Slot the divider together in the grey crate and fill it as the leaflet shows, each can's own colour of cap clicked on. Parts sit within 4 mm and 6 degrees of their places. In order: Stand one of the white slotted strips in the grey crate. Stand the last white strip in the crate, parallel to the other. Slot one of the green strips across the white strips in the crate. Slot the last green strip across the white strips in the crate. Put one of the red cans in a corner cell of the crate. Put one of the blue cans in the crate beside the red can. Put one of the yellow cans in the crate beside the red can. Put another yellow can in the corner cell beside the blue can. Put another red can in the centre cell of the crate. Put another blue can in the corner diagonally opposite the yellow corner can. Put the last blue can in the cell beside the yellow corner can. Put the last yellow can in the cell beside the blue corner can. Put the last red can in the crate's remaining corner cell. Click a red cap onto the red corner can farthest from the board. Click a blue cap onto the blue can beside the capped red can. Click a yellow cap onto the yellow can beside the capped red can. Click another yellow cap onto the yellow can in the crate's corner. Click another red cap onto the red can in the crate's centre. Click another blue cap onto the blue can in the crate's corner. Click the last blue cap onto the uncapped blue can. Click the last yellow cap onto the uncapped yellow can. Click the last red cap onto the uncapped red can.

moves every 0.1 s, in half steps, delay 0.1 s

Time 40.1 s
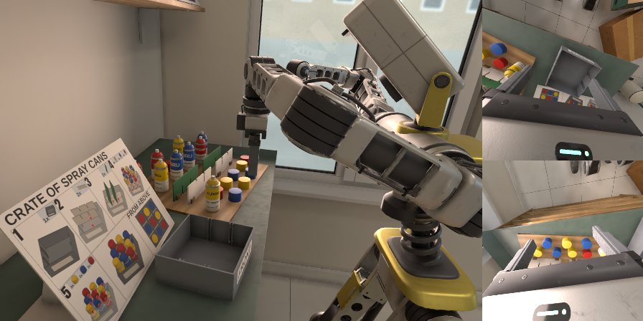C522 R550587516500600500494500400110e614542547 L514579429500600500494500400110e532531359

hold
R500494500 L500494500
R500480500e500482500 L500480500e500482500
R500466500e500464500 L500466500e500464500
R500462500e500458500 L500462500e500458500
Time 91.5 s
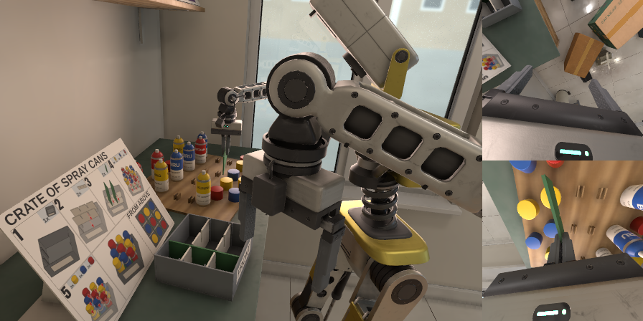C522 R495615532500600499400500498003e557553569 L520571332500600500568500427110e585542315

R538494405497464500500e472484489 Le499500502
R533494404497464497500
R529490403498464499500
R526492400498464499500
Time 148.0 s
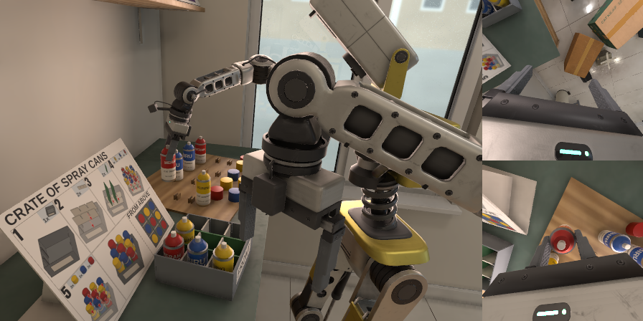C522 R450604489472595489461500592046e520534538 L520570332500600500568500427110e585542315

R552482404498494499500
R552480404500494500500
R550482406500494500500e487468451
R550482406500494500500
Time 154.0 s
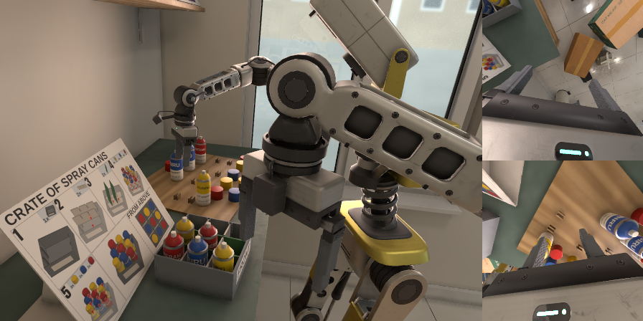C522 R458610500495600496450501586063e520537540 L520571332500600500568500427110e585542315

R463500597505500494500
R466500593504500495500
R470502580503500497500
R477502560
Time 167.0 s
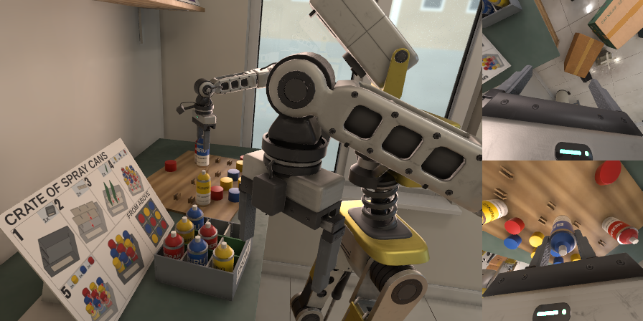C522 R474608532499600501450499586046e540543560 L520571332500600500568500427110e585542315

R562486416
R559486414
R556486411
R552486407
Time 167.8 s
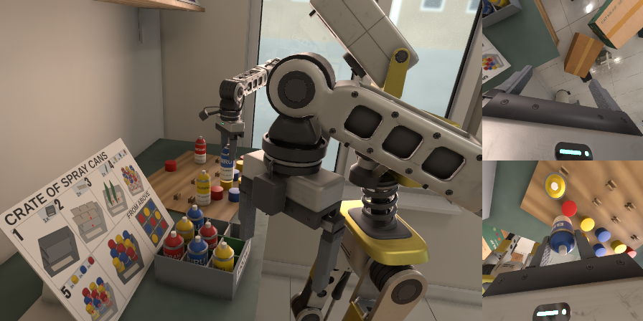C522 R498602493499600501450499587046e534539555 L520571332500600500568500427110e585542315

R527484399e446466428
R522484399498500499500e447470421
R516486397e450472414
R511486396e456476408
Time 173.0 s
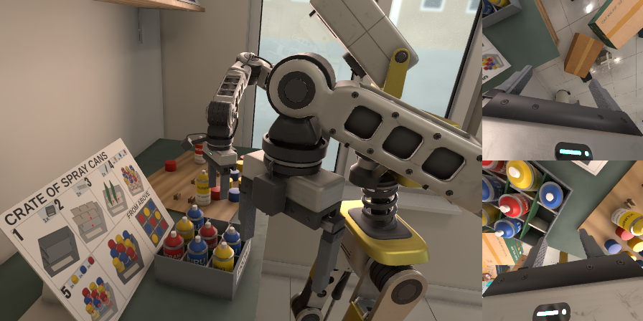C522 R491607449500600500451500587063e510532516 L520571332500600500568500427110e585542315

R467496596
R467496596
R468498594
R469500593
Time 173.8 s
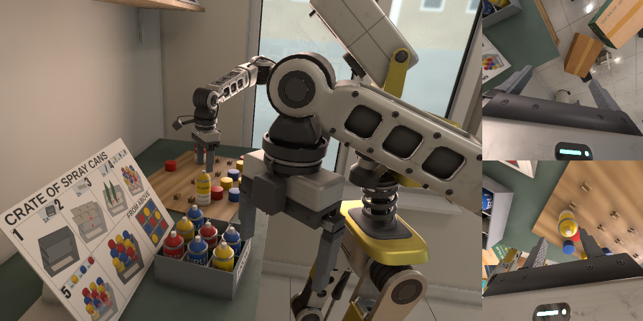C522 R479608485500600500451500587063e521537541 L520570332500600500568500427110e585542315

R496508510
hold
hold
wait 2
R501514498
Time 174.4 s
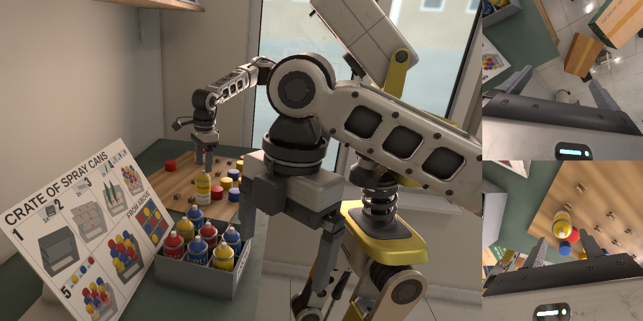C522 R478609487500600500451500587063e522537542 L520571332500600500568500427110e585542315

R500532497
R500550497
R501558498
R500548500
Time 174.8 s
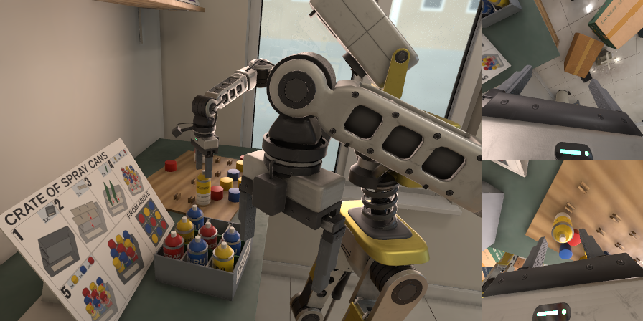C522 R478616487500600500450500587063e520540541 L520571332500600500568500427110e585542315

R500530500
R500514500
hold
hold
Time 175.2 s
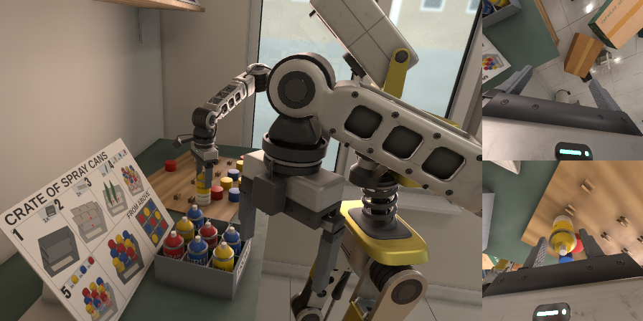C522 R478623487500600500451500587063e519543541 L520571332500600500568500427110e585542315

R500500500500500500471
hold
hold
hold
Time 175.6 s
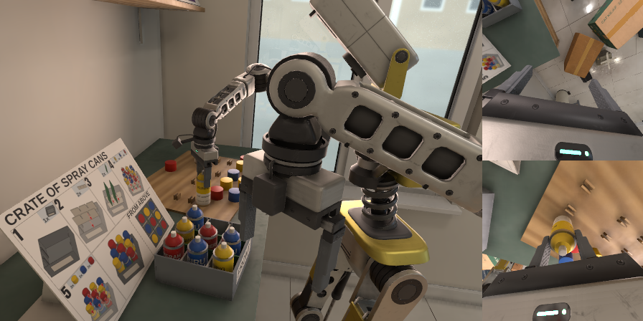C522 R478623487500600500451500587046e519543541 L520571332500600500568500427110e585542315

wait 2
R500484500
R501464496
R506442478
R511430457e496464480
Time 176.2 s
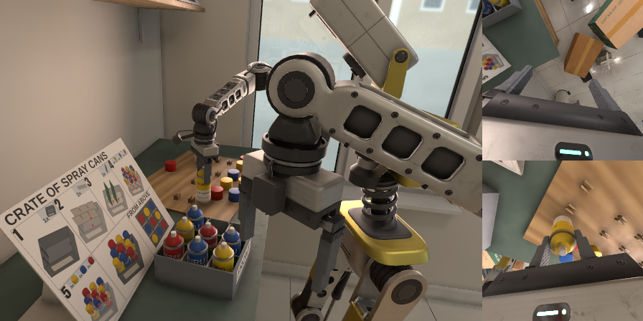C522 R479616485500600500451500587046e520540541 L520571332500600500568500427110e585542315

R518438434e486462464
R523454416e477470448
R525464408e475476441
R525466408498498499500e476478436
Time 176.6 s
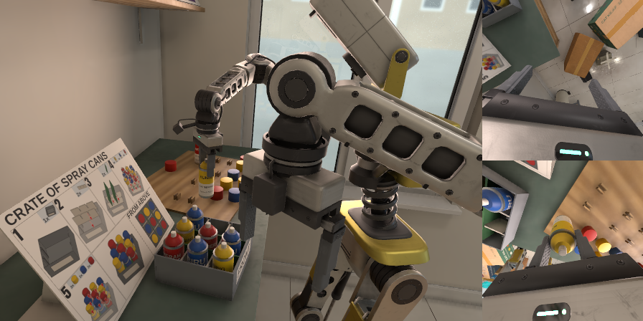C522 R483605468500600500451500587046e515533530 L520571332500600500568500427110e585542315

R525466408e479478433
R524466406
R525466408
R524466409
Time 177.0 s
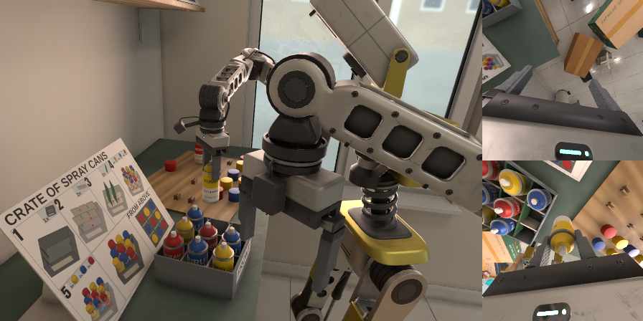C522 R488599450501600500450500586046e512530518 L520571332500600500568500427110e585542315

R523468416
R521472428
R515480449
R509488468
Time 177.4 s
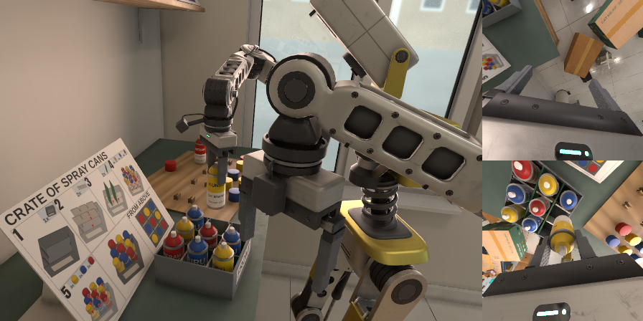C522 R493592432500600500450500586046e510527503 L520571332500600500568500427110e585542315

R503496484
hold
hold
hold
hold
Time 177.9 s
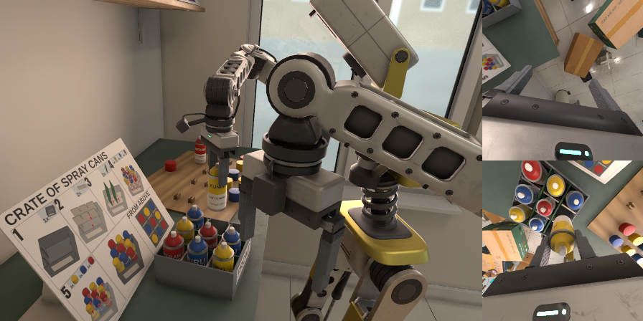C522 R493591429500600500450501586046e510526499 L520571332500600500568500427110e585542315

R500514503
R499532504
R499560502502500501500
R500580500e491528489
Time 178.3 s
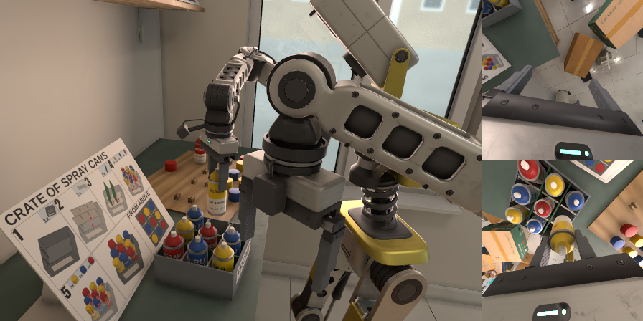C522 R493599430500600500450500587046e509529499 L520571332500600500568500427110e585542315

R500592500
R500588500
R500574500
R500554500
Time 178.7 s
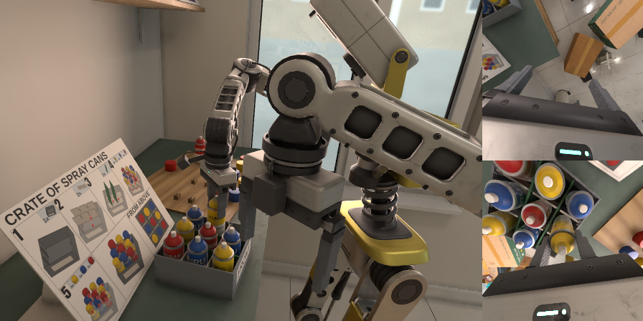C522 R493618430500600500450500586046e506538496 L520571332500600500569500427110e585542315

R500538500
R500526500
R500514500
R500504500
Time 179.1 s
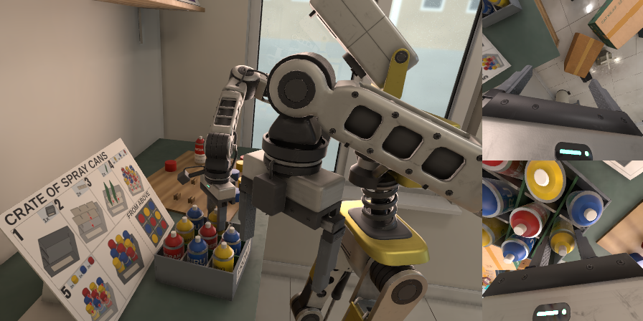C522 R493624430500600500450500586046e506541495 L520571332500600500568500427110e585542315

hold
hold
R500500500500500500510
hold
hold
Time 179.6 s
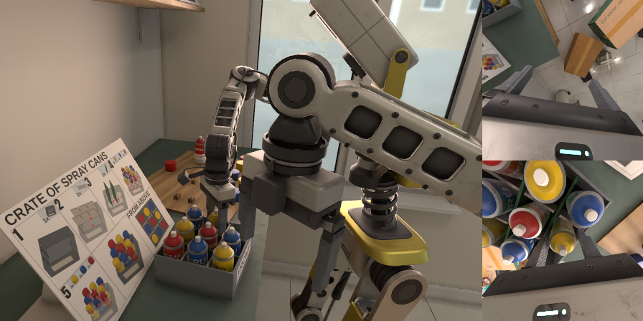C522 R493624430500600500450500586056e506542495 L520571332500600500568500427110e585542315

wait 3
R500484500
R500462503500500500507
R498438517
R494428537
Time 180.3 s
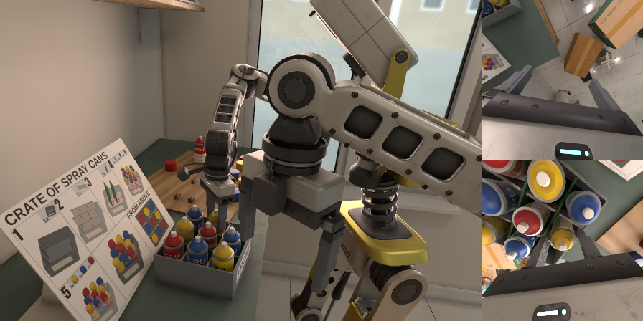C522 R493620430500600500450500586063e506539496 L520571332500600500568500427110e585542315

R486448565
R481476592
R479490603e519490591
R480496605e524494588
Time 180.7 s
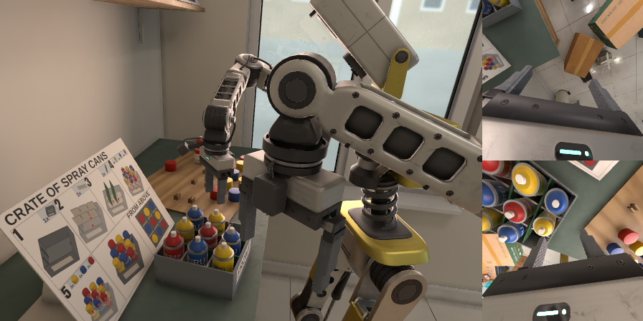C522 R490609447500600500450500586063e510533516 L520571332500600500568500427110e585542315

R481498603e528500583
R480498605
R479496603
R479498603
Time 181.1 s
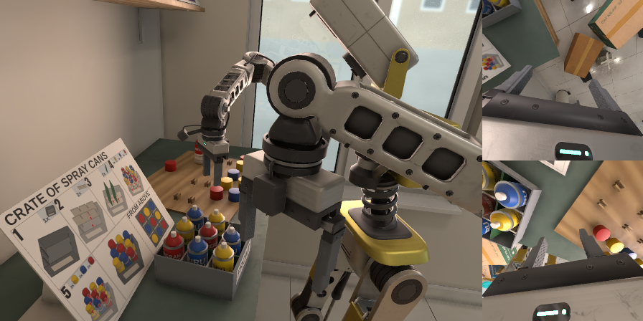C522 R486608470500600500450500586063e518534534 L520571332500600500568500427110e585542315

R479498603
R480498605
R481498603e546510556
R480498602e544512549
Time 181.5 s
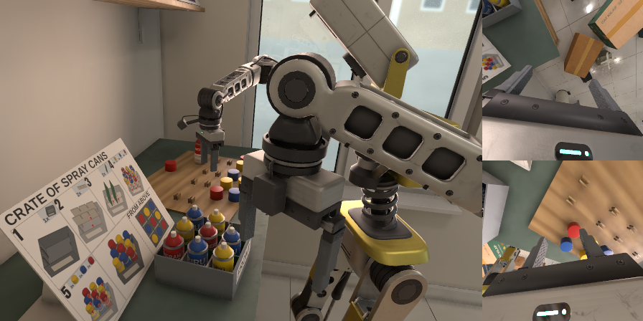C522 R482608490500600500450500586063e525537546 L520571332500600500568500427110e585542315

R479496603e543512543
R480498605
R479498603
R479496603
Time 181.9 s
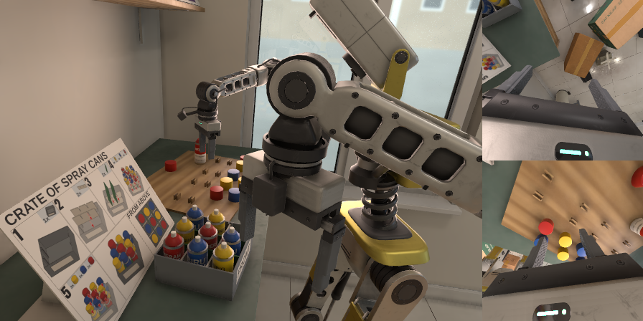C522 R477607516500600500450500586063e537541557 L520571332500600500568500427110e585542315

R480496602
R481498603
R480498605
R479498603e505502504
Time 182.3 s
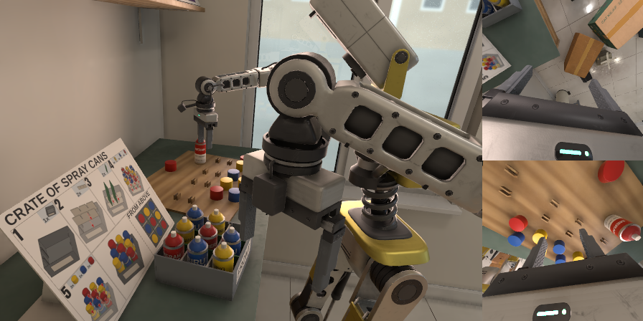C522 R473607539500600500450500586063e541544561 L520571332500600500568500427110e585542315

R479500603e498498499
R480500602
R481504595
R482508585
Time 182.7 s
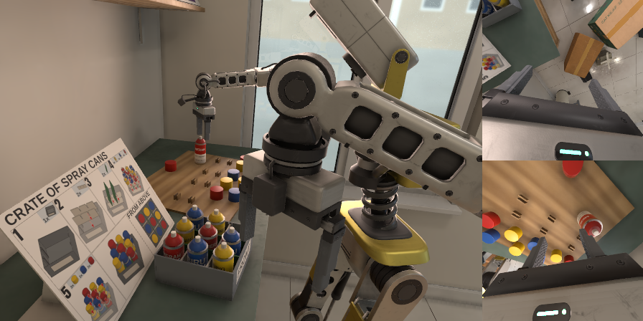C522 R469606562500600500450500586063e540544560 L520571332500600500568500427110e585542315

R487514560
R491514535
R495508514
R499504504
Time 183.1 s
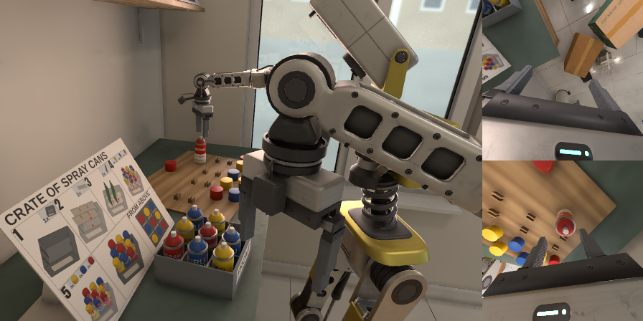C522 R466609573500600500450500586063e536546558 L520571332500600500568500427110e585542315

hold
R500500500
hold
hold
R497514500
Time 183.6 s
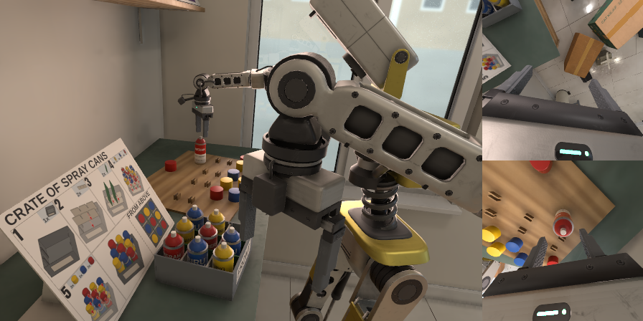C522 R466609574500600500450500586063e536546558 L520571332500600500568500427110e585542315

R494530500
R494548500
R494558500
R497548500
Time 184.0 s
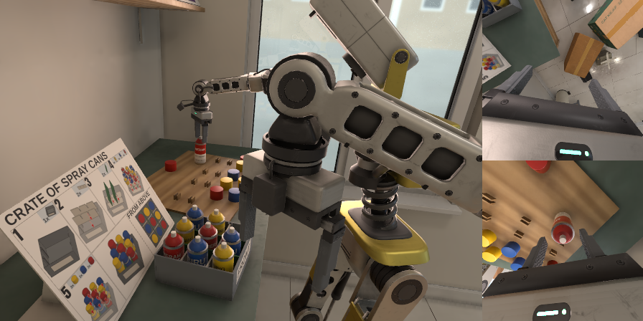C522 R465619574500600500450500586063e534550556 L520571332500600500568500427110e585542315

R498528499
R500512500500500500500
hold
hold
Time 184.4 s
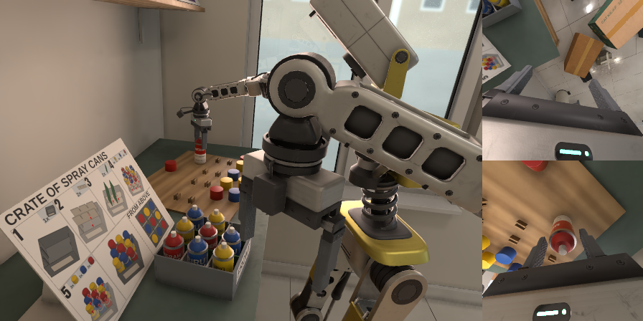C522 R465623574500600500450500586063e533551556 L520571332500600500568500427110e585542315

R500500500500500500471
hold
hold
hold
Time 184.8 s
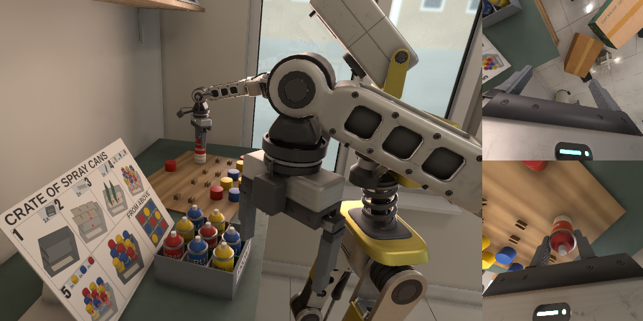C522 R465623574500600500450500586046e533551556 L520571332500600500568500427110e585542315

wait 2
R500482500
R502462494
R509444468
R519438439
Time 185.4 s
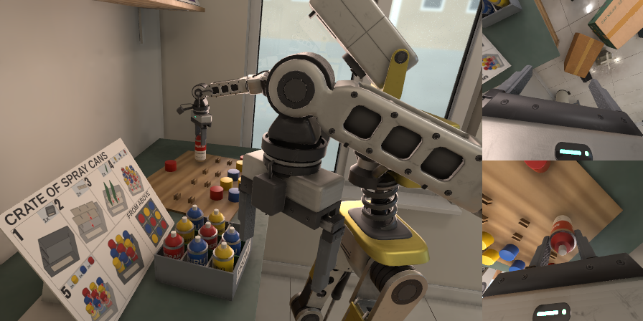C522 R465618572500600500450500587046e534550557 L520571332500600500568500427110e585542315

R526452416
R530472402
R531484394
R531486394
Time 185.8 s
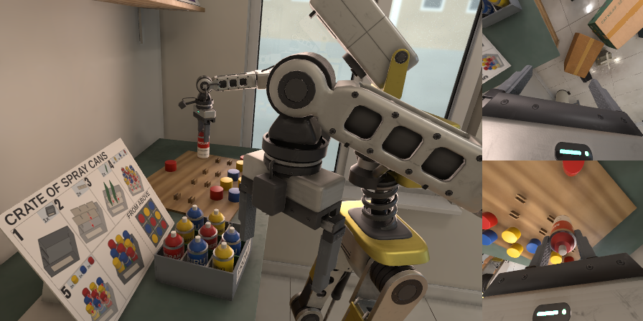C522 R471609553500600501450499586046e542546561 L520571332500600500568500427110e585542315

R533484396
R531484394
R533484393
R533486393
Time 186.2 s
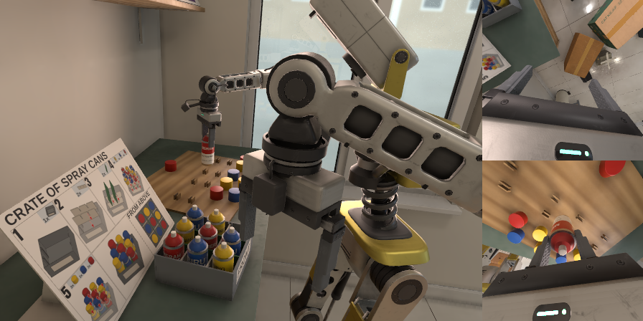C522 R478605530500600501450499586046e543545562 L520571332500600500568500427110e585542315

R531486394e473478479
R531486394e467476474
R531484394e464474468
R533484396e461476463
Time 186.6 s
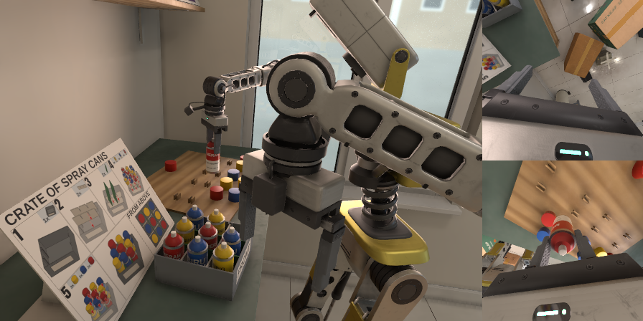C522 R486602504500600500450500586046e535539556 L520571332500600500568500427110e585542315

R531484397e457474455
R531484394e454472446
R530484396e454472441
R533486396e456474435
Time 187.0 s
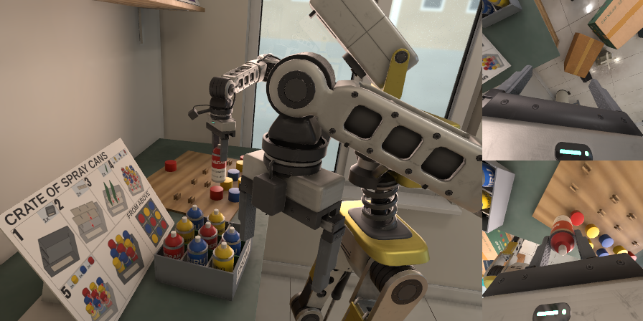C522 R491599484500600501450500586046e527535548 L520570332500600500568500427110e585542315

R533486396e457474425
R533484396e461474420
R530484396e465476416
R530484396e470480413
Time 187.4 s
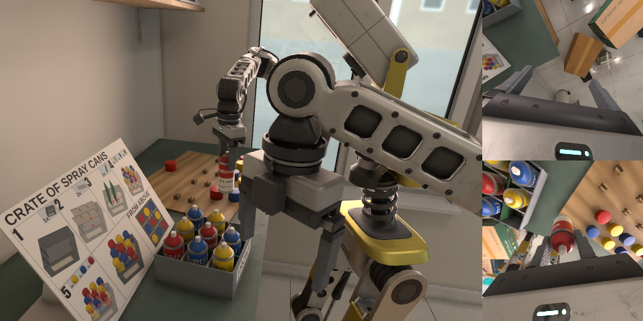C522 R498596460500600501450500586046e518529531 L520571332500600500568500427110e585542315

R531484397e477482408
R531484397e483484408
R529486403e490486411
R526488416
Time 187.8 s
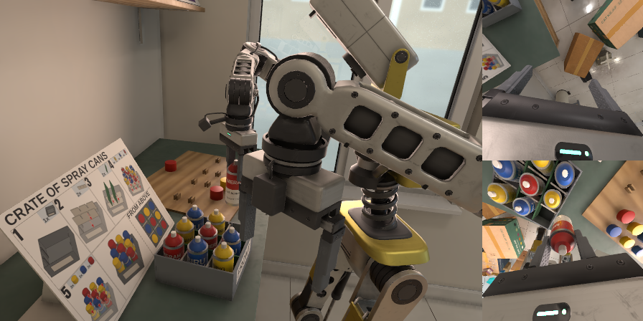C522 R505593437500600501450500586046e512525511 L520570332500600500568500427110e585542315

R517490441
R512494465
R505498486
R501498496
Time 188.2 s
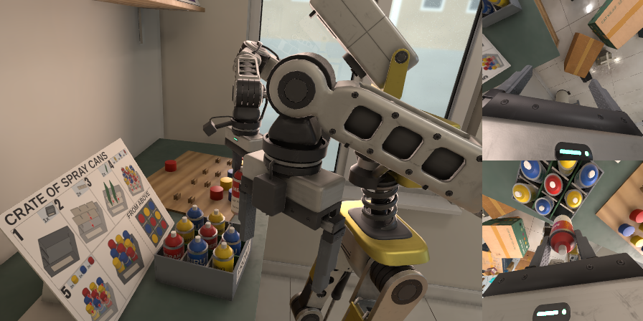C522 R509591426500600500450500587046e511524497 L520571332500600500568500427110e585542315

hold
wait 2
R499514502
R497534500
R498560499
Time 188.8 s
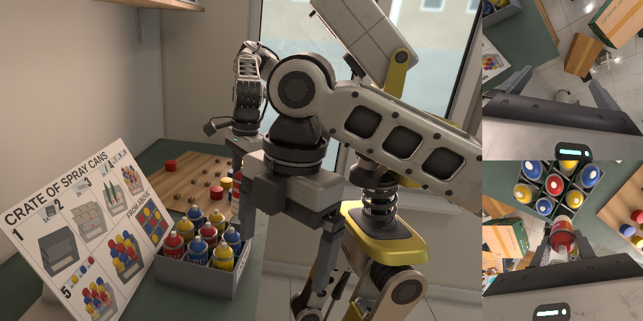C522 R508593426500600500450500586046e510525496 L520571332500600500568500427110e585542315

R498582499
R500592500
R500588500
R500574500
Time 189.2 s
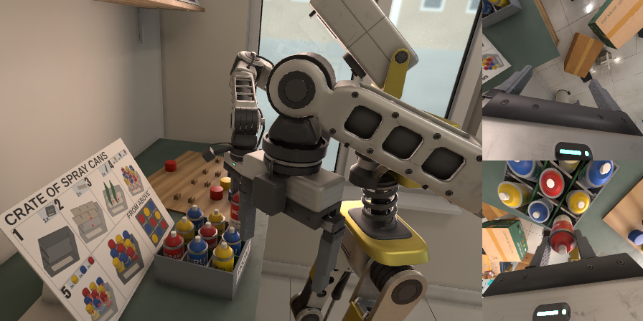C522 R508611426500600500450500586046e507535493 L520571332500600500568500427110e585542315

R500556500
R500538500
R500524500
R500514500
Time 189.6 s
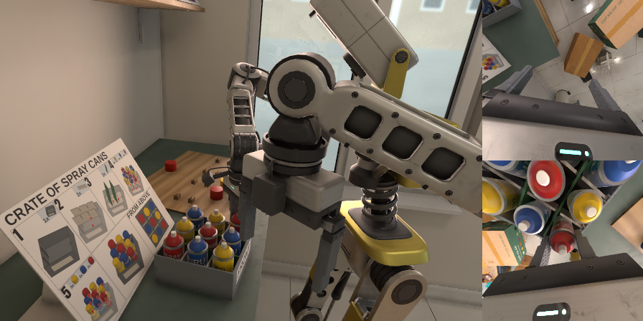C522 R508622425500600500450500586046e506539492 L520571332500600500568500427110e585542315

hold
R500500500
hold
hold
R500502500500500500510
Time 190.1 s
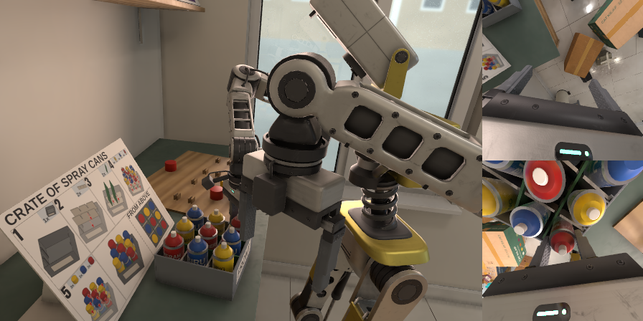C522 R508624426500600500450500586046e506540492 L520571332500600500568500427110e585542315

hold
hold
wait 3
R500482500
R500460503500500500507e505472510
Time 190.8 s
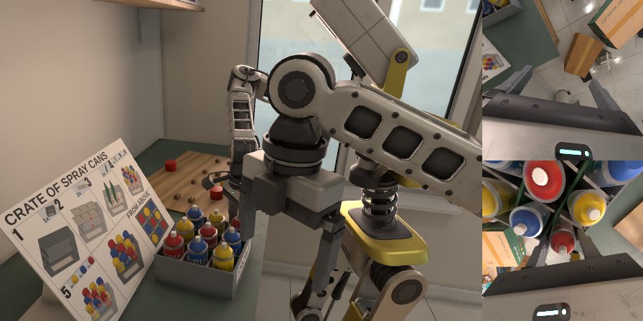C522 R508624426500600500450500586056e506540492 L520571332500600500568500427110e585542315

R491440516499502502500e508460528
R480432535e509460548
R464456562499502502500
R453486584498506506500
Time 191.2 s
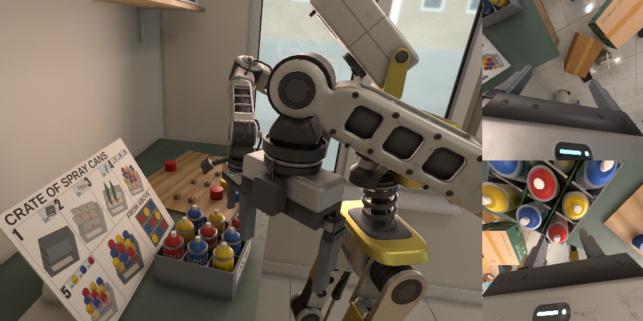C522 R506613429499600499450500587063e508533498 L520571332500600500568500427110e585542315

R448504593496508507500
R445508593496508507500
R445510593496508507500
R447510591496510510500
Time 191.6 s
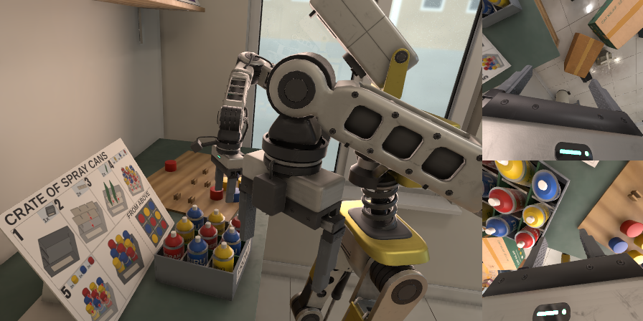C522 R495612449494600497455500589063e511533518 L520571332500600500568500427110e585542315

R447510591496510510500e532506576
R445510593496510510500
R445508593496510510500
R447510594498510509500
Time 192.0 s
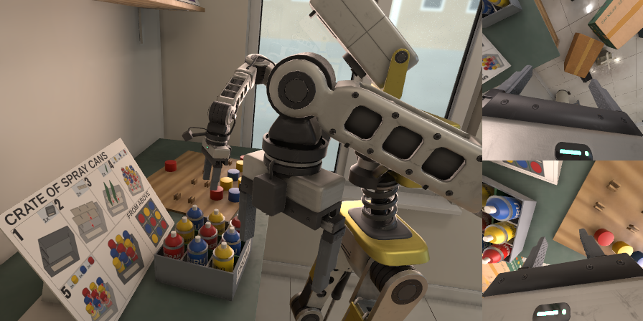C522 R483614469487599494462501592063e518535535 L520571332500600500568500427110e585542315

R447510591498508509500
R447508591496508510500e536516547
R445508593496510510500e534514540
R445508593496510510500e531516535
